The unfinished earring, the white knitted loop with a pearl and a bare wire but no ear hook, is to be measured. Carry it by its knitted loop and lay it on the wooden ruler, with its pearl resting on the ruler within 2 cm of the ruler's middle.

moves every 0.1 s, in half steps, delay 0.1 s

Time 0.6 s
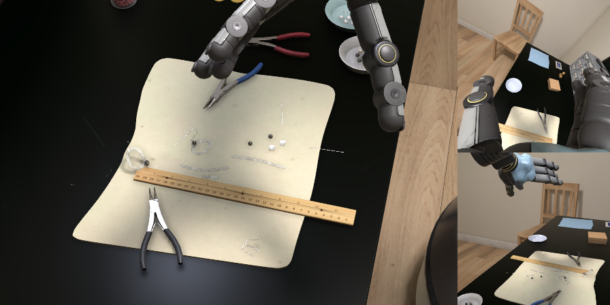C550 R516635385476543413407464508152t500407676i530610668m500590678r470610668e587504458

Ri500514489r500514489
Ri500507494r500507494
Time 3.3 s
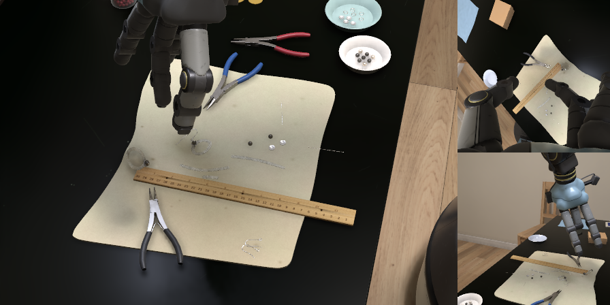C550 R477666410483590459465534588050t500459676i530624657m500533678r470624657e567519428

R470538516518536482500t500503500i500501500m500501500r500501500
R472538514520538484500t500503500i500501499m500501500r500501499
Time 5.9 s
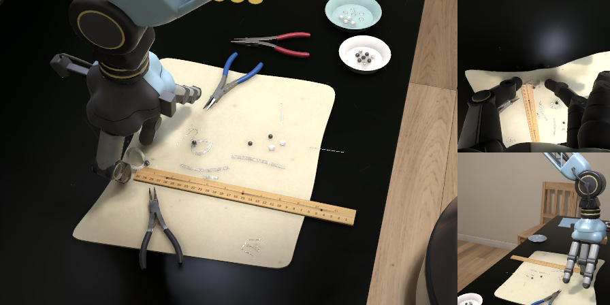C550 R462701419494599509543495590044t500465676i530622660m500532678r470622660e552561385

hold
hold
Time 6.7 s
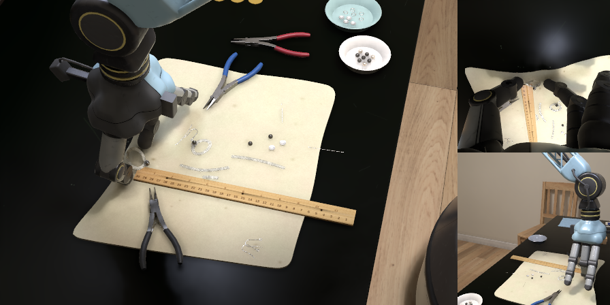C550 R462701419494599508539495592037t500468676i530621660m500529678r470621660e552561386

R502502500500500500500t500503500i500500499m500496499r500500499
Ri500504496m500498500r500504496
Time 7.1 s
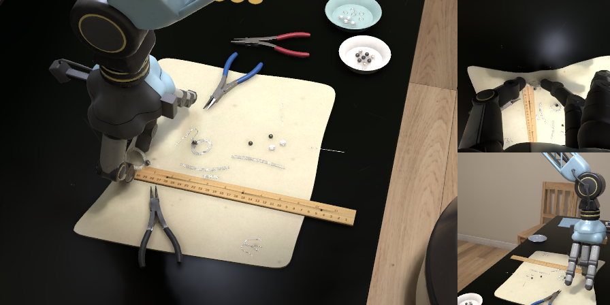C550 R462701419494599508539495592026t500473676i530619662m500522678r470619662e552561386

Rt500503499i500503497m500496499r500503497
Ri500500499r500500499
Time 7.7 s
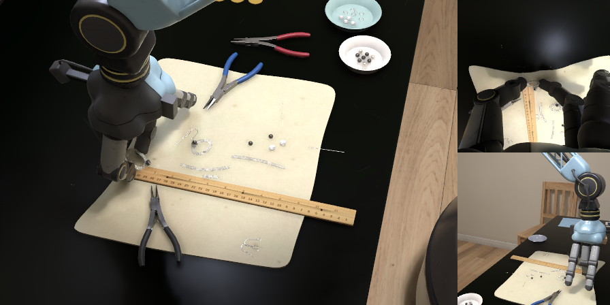C550 R462702419494599508539495592021t500475675i530617663m500519677r470617663e552561386

R500498500
R500492500t500502500i500498502m500499500r500498502
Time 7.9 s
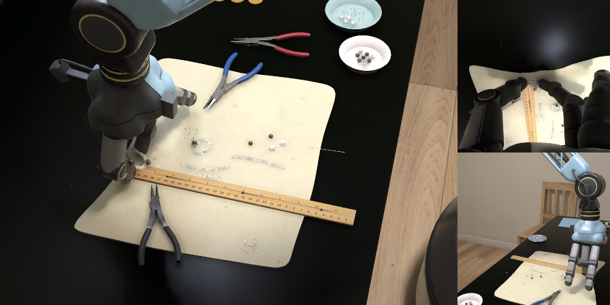C550 R462702419494599508539495592020t500475675i530617664m500519677r470617664e552561386

R500488500i500496502m500499500r500497502e505498493
R500484500t500502500i500497502m500498500
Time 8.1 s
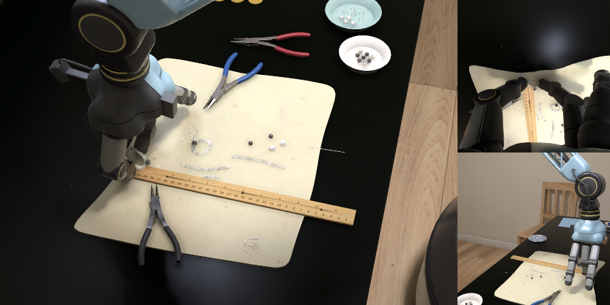C550 R462701419494599508539495592018t500476675i530616664m500518677r470616664e553560386

R500482498i500498501
R500478500i500498502r500498501
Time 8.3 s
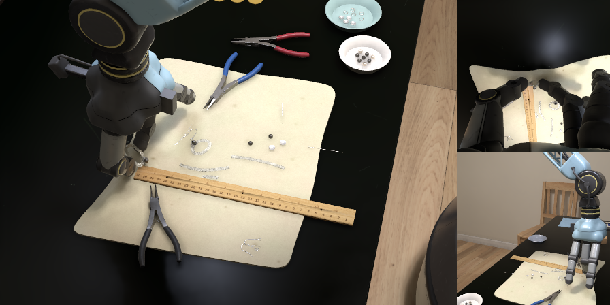C550 R462699419494599508539495592017t500477675i530613666m500517677r470614666e553559385

R500478502i500499501
Ri500501499m500501500r500501499
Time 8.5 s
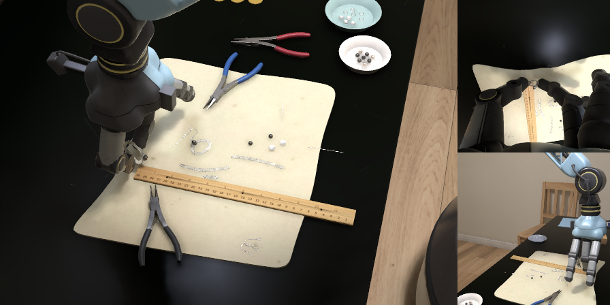C550 R462697419494599508539495592016t500477675i530613666m500517677r470613666e554559385

R500494500i500503497r500503498
Ri500505496m500501501r500505497
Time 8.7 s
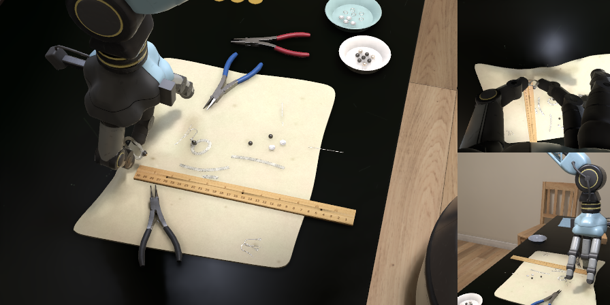C550 R462696419494599508539495592016t500478675i530612667m500517677r470612667e554558385

Ri500505496r500505497
Ri500504497r500504497
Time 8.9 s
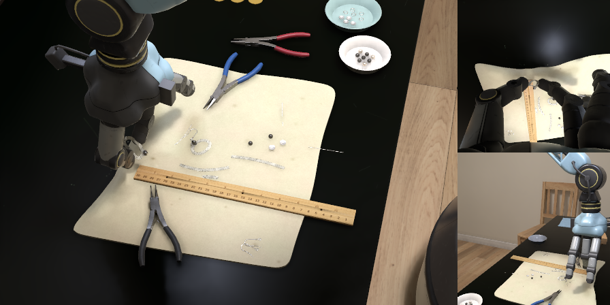C550 R462696419494599508539495592017t500478675i530616664m500518678r470617664e554558385

Ri500503498r500504496
Ri500503498
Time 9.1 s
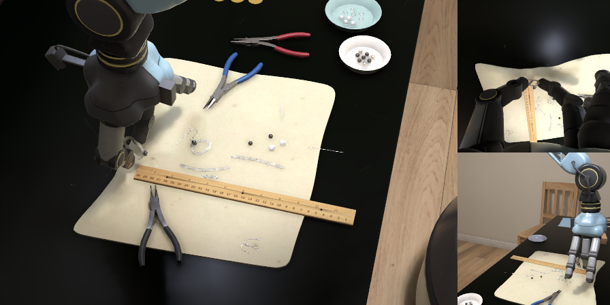C550 R462696419494599508539495592017t500478675i530618662m500518678r470619662e554558385

R504498499501500504500r500504496
R513494494505498511500i500501499r500506495
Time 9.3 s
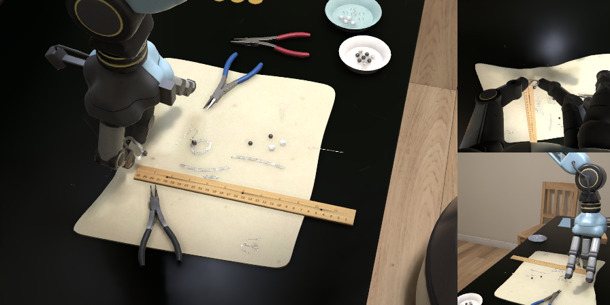C550 R462696419494599508539495592017t500478675i530620661m500518678r470617663e554558385

R524490489510498517500i500501499
R532488484513496524500
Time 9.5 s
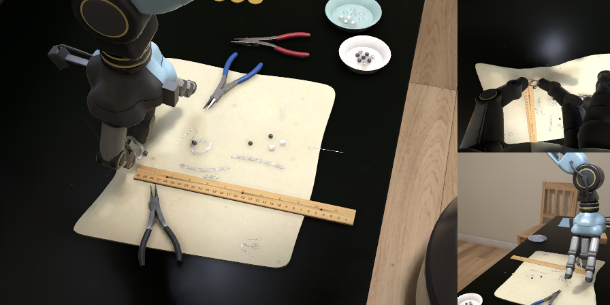C550 R463695419491599509539495592017t500478675i530621660m500518678r470617663e556556384

R539490483516496528500
R545490480518496531500
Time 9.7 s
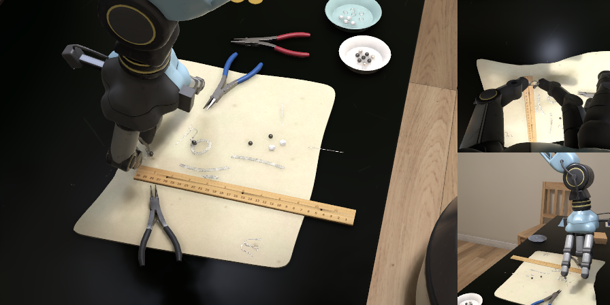C550 R466694417483598513538494592017t500478675i530621660m500518678r470622660e561552379

R547492478520496533500
R547494478520496533500
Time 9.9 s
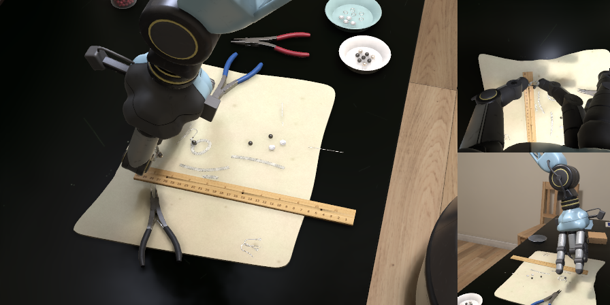C550 R470693416472594518537493593017t500478675i530621660m500518678r470622659e567547374

R547496480520496533500
R547498480520496533500
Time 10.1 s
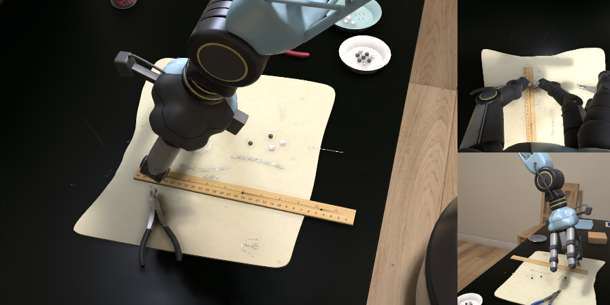C550 R474692414461589524537491593017t500478675i530621660m500518678r470622659e573545369

R547500478520496533500
R547502478518496533500i500501499
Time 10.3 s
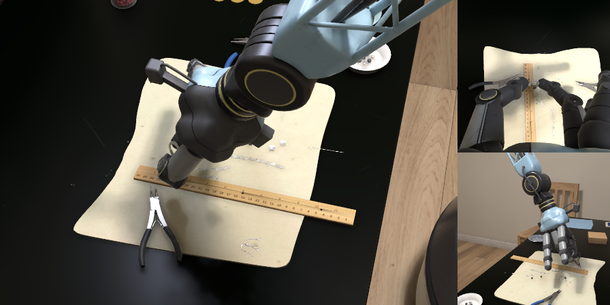C550 R480692411448580530536489593017t500478675i530621660m500518678r470622659e580544362

R545504480518496535500
R545506480520496535500
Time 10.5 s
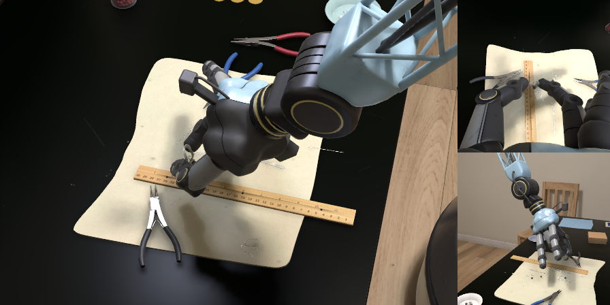C550 R483692410441574533536488592017t500478675i530622659m500518678r470622659e582544360

R545508480520496535500
R545510478518498533500
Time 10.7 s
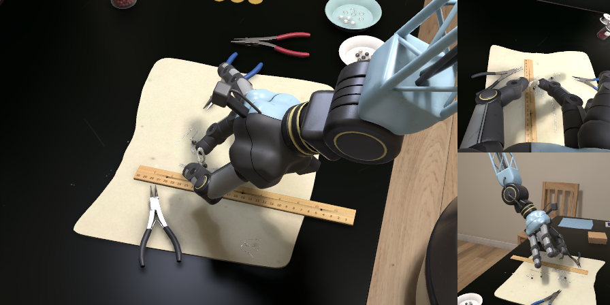C550 R489692407431562537536486592017t500478675i530622659m500518678r470623659e588551350

R541510483516498530500
R536512485516496528500
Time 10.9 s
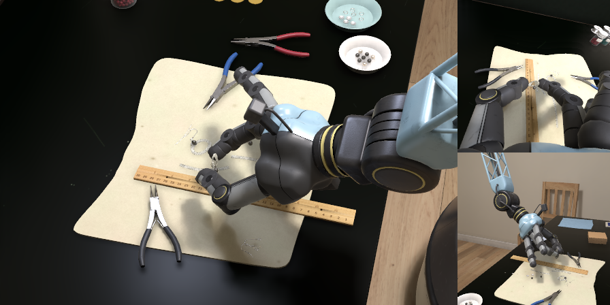C550 R493693406424552539537485592017t500478675i530622659m500518678r470623659e593558342

R532516486515496526500
R530520488512498520500e539578447
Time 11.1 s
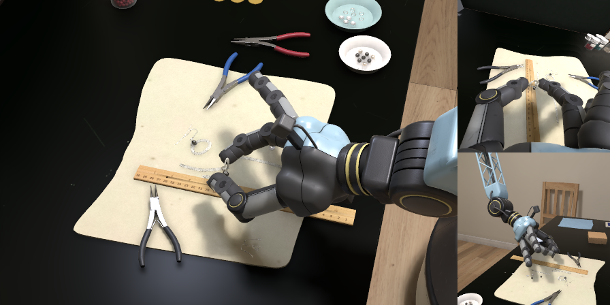C550 R497693404419542541537483591017t500478675i530622659m500518678r470623659e597566336

R524524487506500513500e532562460
R519526490
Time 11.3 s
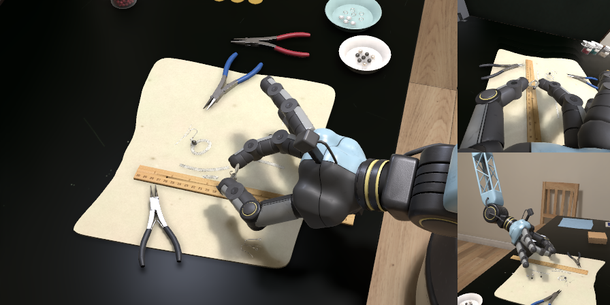C550 R499695403417537541537483591017t500478675i530622659m500518678r470623659e599570334

R513526496
R506522499
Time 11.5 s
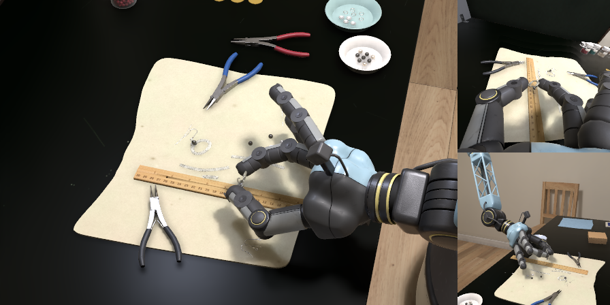C550 R501697402416534542538483591017t500478675i530622659m500518678r470623659e601575331

R500514498
hold
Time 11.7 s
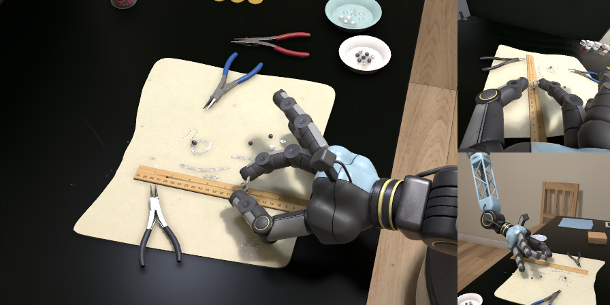C550 R502700402416534542538483591017t500478675i530622659m500518678r470623659e601577330

hold
hold
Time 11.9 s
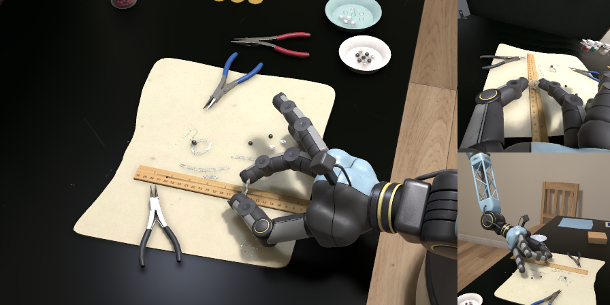C550 R502700402416534542538483591017t500478675i530622659m500518678r470623659e601577330

R500502500t500498501m500503500r500501499
Rt500490501i500501499m500511500
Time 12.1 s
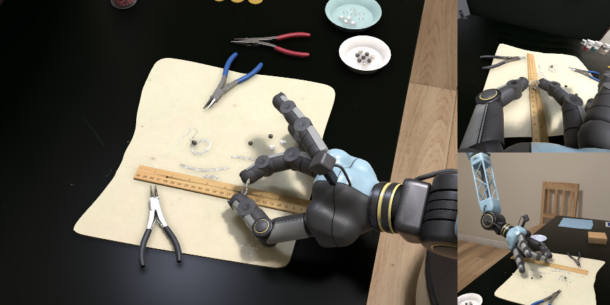C550 R502700402416534542538483591017t500478675i530622659m500518678r470623659e601577330

R500502500t500481501i500502498m500521501r500502498
Rt500480500m500521500r500503497
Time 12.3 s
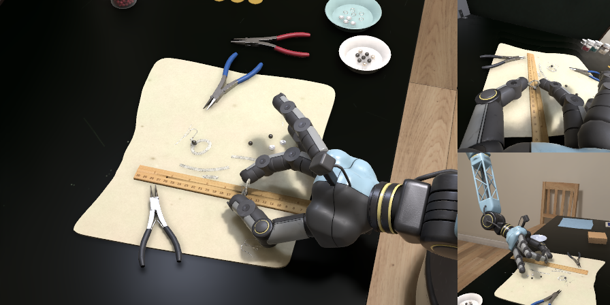C550 R502701402416534542538483591028t500473676i530623658m500524678r470622660e601578330

hold
Rr500504496
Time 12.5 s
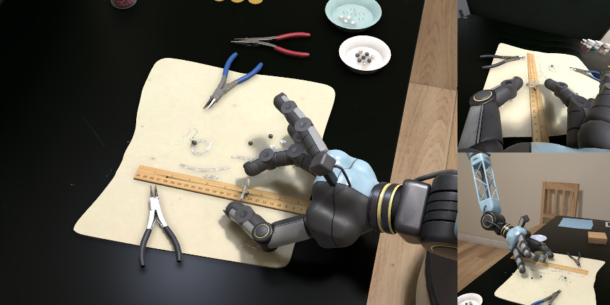C550 R502701402416534542538483591054t500460676i530624657m500538678r470622660e601578330

hold
hold
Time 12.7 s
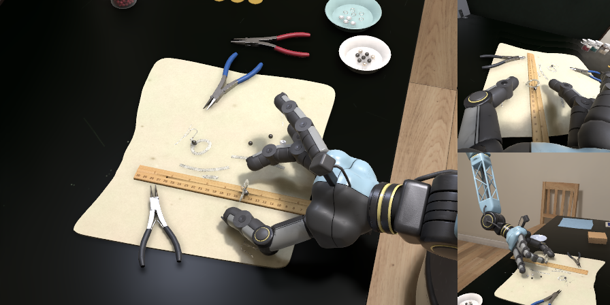C550 R502701402416534542538483591062t500456676i530624657m500542678r470622659e601578330

hold
hold
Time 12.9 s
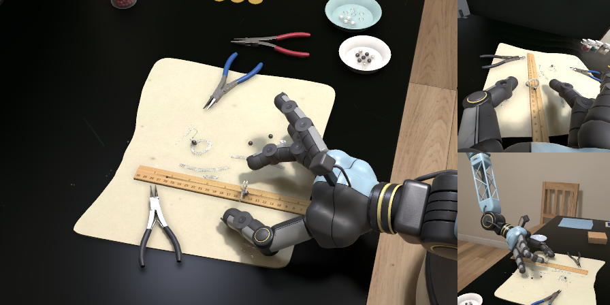C550 R502701402416534542538483591063t500456676i530624657m500542678r470622659e601578330

hold
R500498502
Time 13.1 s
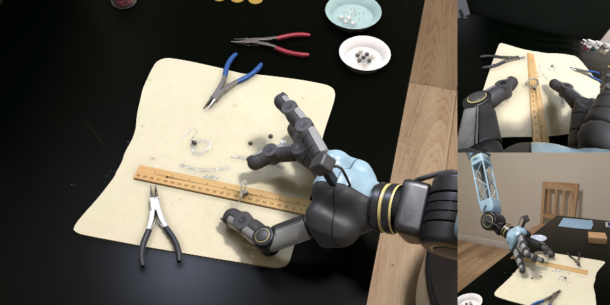C550 R502701402416534542538483591063t500455676i530624657m500542678r470622659e601578330

R502488500
R502478500
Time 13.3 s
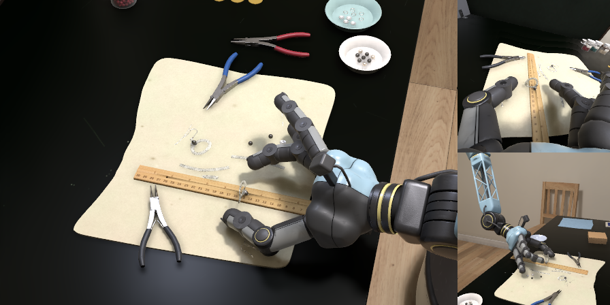C550 R502701402416534542538483591063t500455676i530624657m500542678r470622659e601578330

R502466498498500498500
R504460499495500493500
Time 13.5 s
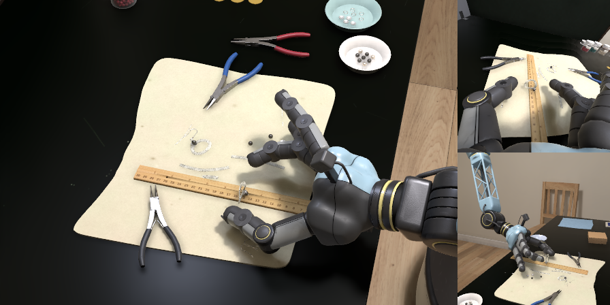C550 R502698402416534542538483591063t500455676i530624657m500542678r470622659e601573331

R508454499490502485500
R510454497485504476500e504386547
